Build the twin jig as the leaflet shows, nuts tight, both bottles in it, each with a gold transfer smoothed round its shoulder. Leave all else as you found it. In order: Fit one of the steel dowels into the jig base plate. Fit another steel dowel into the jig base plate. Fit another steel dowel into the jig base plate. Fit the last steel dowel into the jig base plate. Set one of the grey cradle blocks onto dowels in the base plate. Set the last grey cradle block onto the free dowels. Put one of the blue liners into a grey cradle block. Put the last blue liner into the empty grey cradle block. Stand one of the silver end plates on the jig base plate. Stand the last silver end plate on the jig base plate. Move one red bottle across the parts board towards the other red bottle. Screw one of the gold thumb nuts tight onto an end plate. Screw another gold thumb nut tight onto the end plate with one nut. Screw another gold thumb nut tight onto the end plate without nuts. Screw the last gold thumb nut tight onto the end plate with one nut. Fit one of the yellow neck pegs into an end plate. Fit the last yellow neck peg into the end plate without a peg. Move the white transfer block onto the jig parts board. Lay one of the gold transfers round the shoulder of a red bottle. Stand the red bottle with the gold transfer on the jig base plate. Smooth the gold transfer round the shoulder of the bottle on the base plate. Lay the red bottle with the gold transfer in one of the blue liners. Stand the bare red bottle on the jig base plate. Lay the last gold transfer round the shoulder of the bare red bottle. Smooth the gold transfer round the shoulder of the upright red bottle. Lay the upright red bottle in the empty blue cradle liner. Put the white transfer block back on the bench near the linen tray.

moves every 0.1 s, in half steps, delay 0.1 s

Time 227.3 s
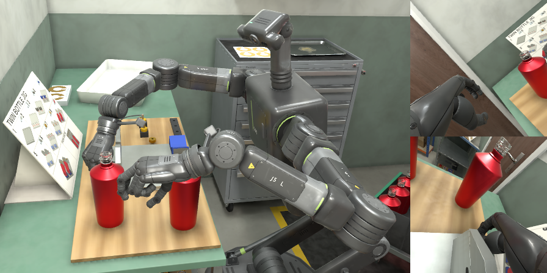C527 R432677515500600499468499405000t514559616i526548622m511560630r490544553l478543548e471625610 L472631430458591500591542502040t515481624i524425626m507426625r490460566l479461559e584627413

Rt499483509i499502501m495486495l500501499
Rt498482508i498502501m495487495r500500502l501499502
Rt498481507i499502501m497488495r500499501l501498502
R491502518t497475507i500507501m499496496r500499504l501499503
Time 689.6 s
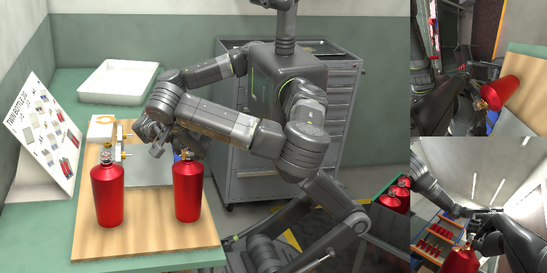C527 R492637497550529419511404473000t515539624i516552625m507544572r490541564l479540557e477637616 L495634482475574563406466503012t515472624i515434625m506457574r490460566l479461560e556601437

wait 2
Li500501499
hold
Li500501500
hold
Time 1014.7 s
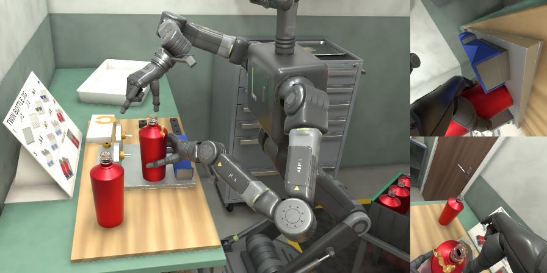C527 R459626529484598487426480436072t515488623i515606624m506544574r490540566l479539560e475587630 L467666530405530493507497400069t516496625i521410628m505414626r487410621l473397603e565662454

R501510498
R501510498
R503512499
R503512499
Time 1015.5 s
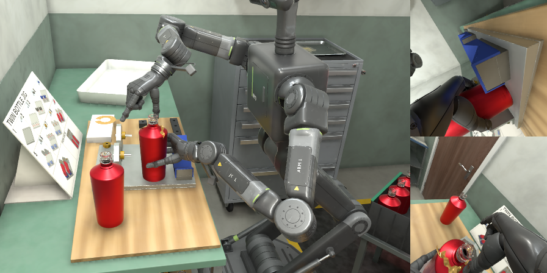C527 R459631527484598487426480436072t515488623i515606624m506544574r490540566l479539560e474590629 L467666530405530493507497400069t516496625i521410628m505414626r487410621l473397603e565662454

R503512503
R503512503
R501510503
R502506501 Lt499450491l499501501
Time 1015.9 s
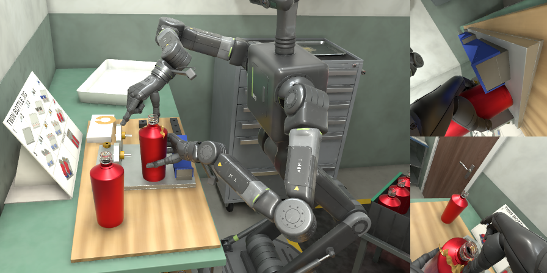C527 R459634527484598487426480436072t515488623i515606624m506544574r490540566l479539560e474592629 L467666530405530493507497400069t516496625i521410628m505414626r487410621l473397603e565662454

hold
hold
hold
R502500505 Li499522501l501503502
R502502507
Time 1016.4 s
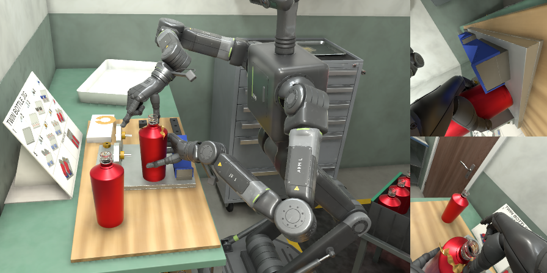C527 R460635527484598487426480436072t515487623i515606624m506544574r490540566l479539560e474592629 L467666530405530493507497400070t516496625i521409628m505414626r487410621l472397603e565662454

R499502508t501501500
R499502508e501496509 Li499526500l500501501
R499502508
R499500508
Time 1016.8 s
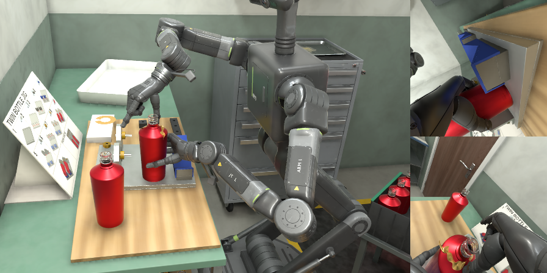C527 R459636529485598487426480436072t516488622i515606624m506544574r490540566l479539560e474592630 L467666530405530493507497400070t516497625i521410628m505414626r487410621l472397603e565662454

R499502508t500501500 Li499523500l500503502
R500502506t500502500
R501500504t500503500
Rt499504501
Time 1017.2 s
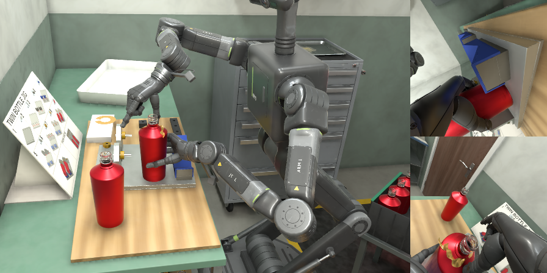C527 R459636530485598487426480436070t515490623i515606624m506544574r490540566l479539560e474592631 L467666530405530493507497400069t516496625i521410628m505414626r487410621l472398603e565662454

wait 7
Rt500502500
Rt501502500
hold
hold
Lt498450491l501501501
hold
hold
R501492503 Li500522501l501503502
R501486504
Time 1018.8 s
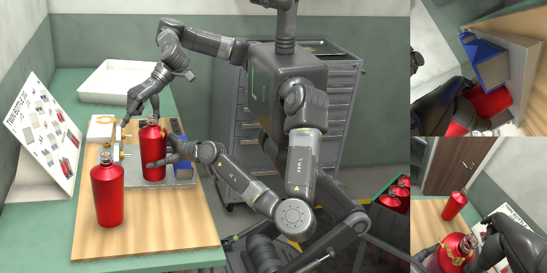C527 R459636530485598487426480436069t515491623i515606624m506544574r490540566l479539560e474592631 L467666530405530493507497400069t516496625i521410628m505414626r487410621l472398603e565662454

R498482506t500500501
R497484508t499497500 Li499526500l500501500
R494488511t499496500
R491490512 Ll500499499
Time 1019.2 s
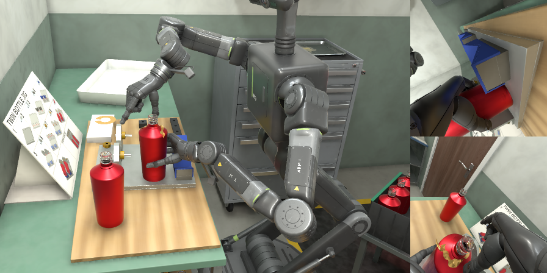C527 R458633531484598487426480436070t515490623i515606624m506544574r490540566l479539560e474591632 L467667530405530493507497400070t515496625i521409628m505414626r487410621l473399604e565662454

R491492514t500499500
R491492512 Li499523500l500509505
hold
R501496504 Lm501522494l499499500
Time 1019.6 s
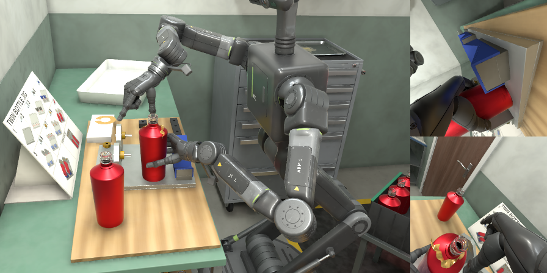C527 R456632533484598487426480436072t515488623i515606624m506544574r490540566l479539560e474591634 L467667530405530493507497400069t515497625i521410628m505414626r487410621l473400605e565662454

Li499522501l500501500
hold
Lm500521495l501500500
Li499528500l500497498
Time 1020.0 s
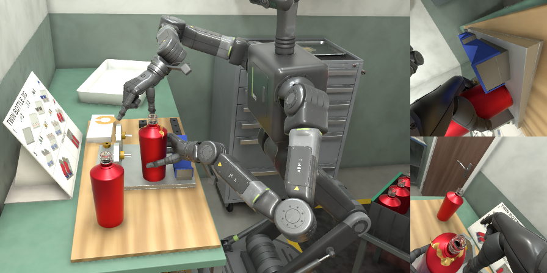C527 R456632533484598487426480436072t515488623i515606624m506544574r490540566l479539560e474591635 L467667530405530493507497400071t515496625i521407628m505414626r487410621l473399604e565662454

R504498501 Ll499499500
R506498496 Li499526500
R506498489 Lt499450491i499523500l499503502
R507496488
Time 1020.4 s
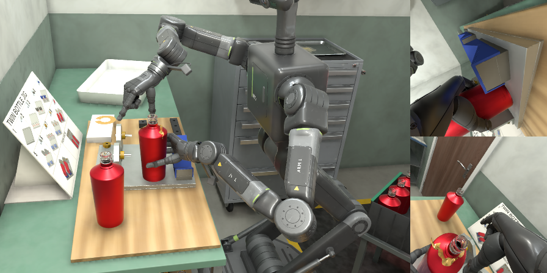C527 R456632531484598487426480436072t515488623i515606624m506544574r490540566l479539560e474591633 L467667530405530493507497400069t515496625i521410628m505414626r487410621l472397603e565662454

R509496488
R508498490
R506500489
R505504491
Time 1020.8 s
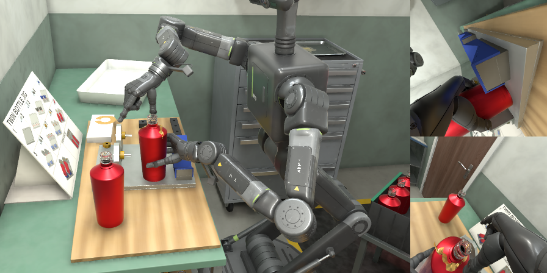C527 R457632529484598487426480436072t515488623i515606624m506544574r490540566l479539560e474591630 L467666530405530493507497400069t516496625i521410628m505414626r487410621l472397603e565662454

R505508493
R503512499
R504512501
R503506503
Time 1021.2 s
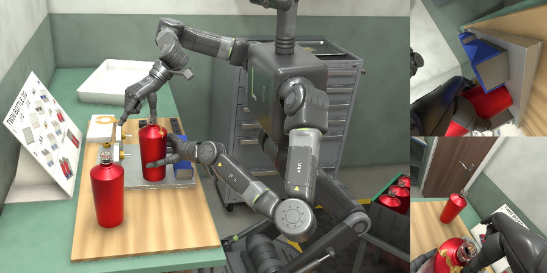C527 R458635527484598487426480436072t515488623i515606624m506544574r490540566l479539560e474592629 L467667530405530493507497400069t516496625i521410628m505414626r487410621l472397603e565662454

hold
hold
R499500504
R498502506
R497502508e501498503
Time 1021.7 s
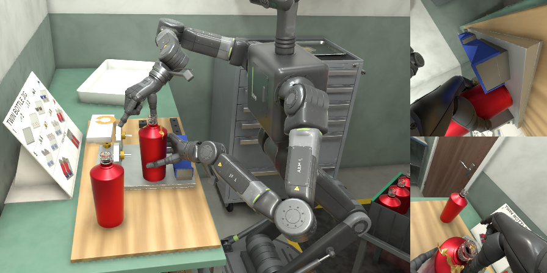C527 R457635528485598487426480436073t515487623i515606624m506544574r490540566l479539560e474592629 L467667530405530493507497400069t516496625i521410628m505414626r487410621l472397603e565662454

R497502508t501501500e501498503
R497502508e501500504
R497504508e500502506
R495502507
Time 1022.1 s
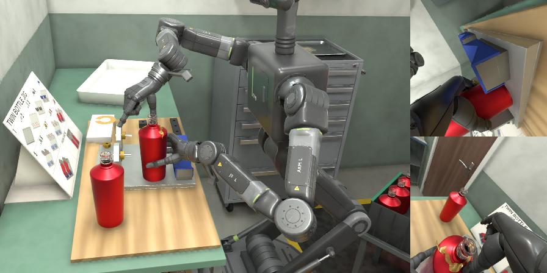C527 R457636529485598487426480436073t515487622i515606624m506544574r490540566l479539560e474592631 L467667530405530493507497400069t516496625i521410628m505414626r487410621l472397603e565662454

R495502507t500502501
hold
hold
hold
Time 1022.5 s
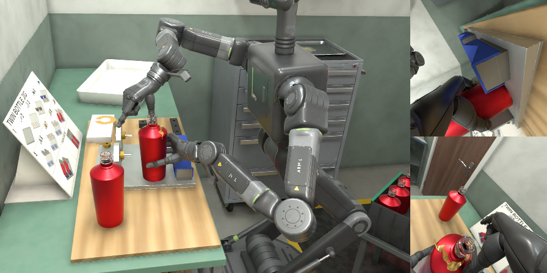C527 R456636530485598487426480436073t515487623i515606624m506544574r490540566l479539560e474592631 L467666530405530493507497400069t516496625i521410628m505414626r487410621l472397603e565662454

R502492501t500502501
R502486501
R503482499t501502500
R504482499t500499500
R505484498
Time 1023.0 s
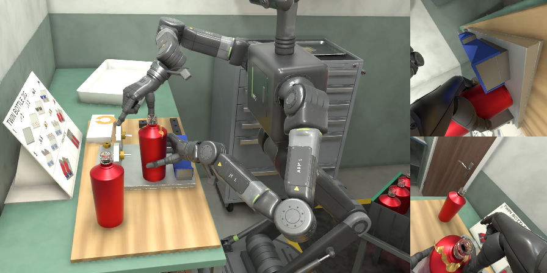C527 R456634529484598487426480436070t516490623i515606624m506544574r490540566l479539560e474591631 L467666530405530493507497400069t516496625i521410628m505414626r487410621l472397603e565662454

R506488494
R508496495
R507504498
R504510499
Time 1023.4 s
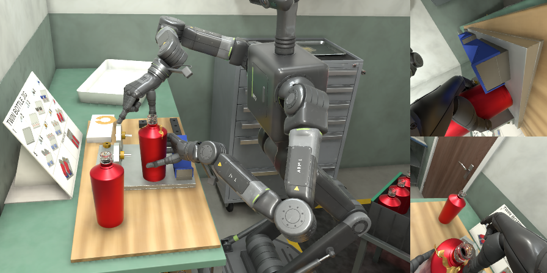C527 R457633528484598487426480436072t515488623i515606624m506544574r490540566l479539560e474591629 L467666530405530493507497400069t516496625i521410628m505414626r487410621l472397603e565662454

R502512501
hold
Lt500450491i500522501l501502501
hold
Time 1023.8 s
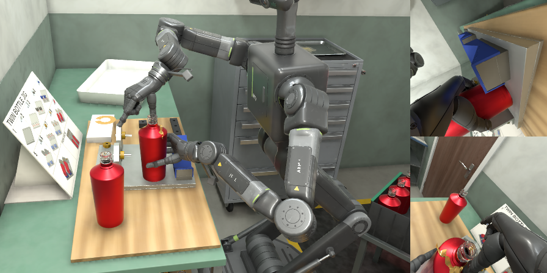C527 R457635527485598487426480436072t515488623i515606624m506544574r490540566l479539560e474592629 L467666530405530493507497400070t516496625i521409628m505414626r487410621l472397603e565662454

R501500503
Li499526500
R501500504
R498502506
R497502508 Lt500450491i499523500
R497502508
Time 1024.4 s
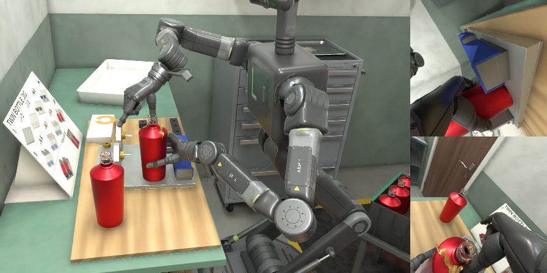C527 R457635528485598487426480436073t515487623i515606624m506544574r490540566l479539560e474592630 L467666530405530493507497400069t516496625i521410628m505414626r487410621l473397603e565662454

R497502508
R497502508t501501500
R498502506
R498502506
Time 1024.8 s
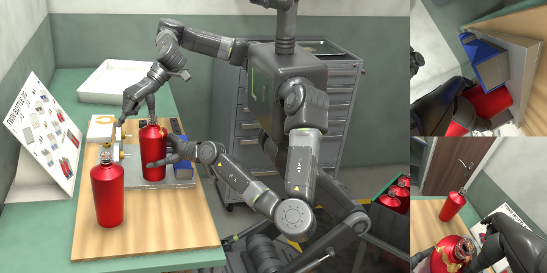C527 R456636529485598487426480436073t515487623i515606624m506544574r490540566l479539560e474593631 L467666530405530493507497400069t516496625i521410628m505414626r487410621l473397603e565662454

hold
hold
Rt500502500
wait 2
R499490504t500502500
R496480505t500504501
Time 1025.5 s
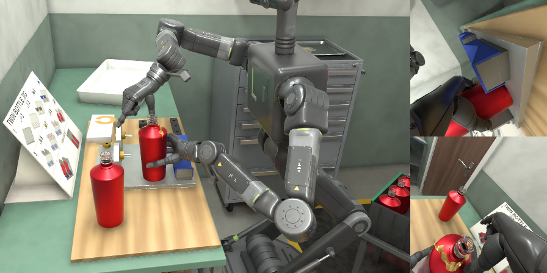C527 R456636529485598487426480436071t515488622i515606624m506544574r490540566l479539560e474593631 L467666530405530493507497400069t516496625i521410628m505414626r487410621l473397603e565662454

R492478505t500501501
R487482506t500498501
R483486506 Ll499503501
R479488505
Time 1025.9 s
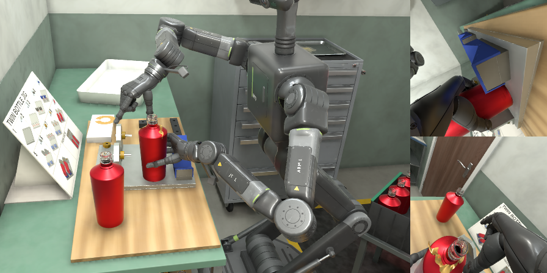C527 R453633530484598487426480436071t515488623i515606624m506544574r490540566l479539560e474592632 L467666530405530493507497400069t516496625i521410628m505414626r487410621l472397603e565662454

R480490503e502492501
R482490504 Li500522501l500503502
R490492503
hold
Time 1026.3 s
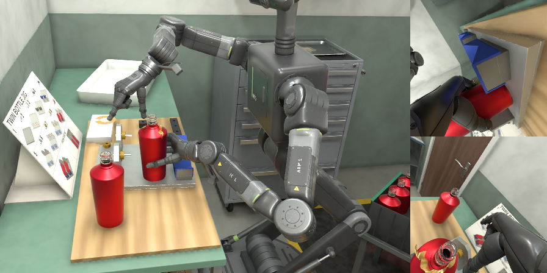C527 R449631531484598487426480436072t515488623i515606624m506544574r490540566l479539560e474591633 L467666530405530493507497400070t517496625i521409628m505414626r487410621l472399604e565662454

Li499526500l500501500
hold
R502498501 Ll499499499
R503500492 Li499524500l499500500
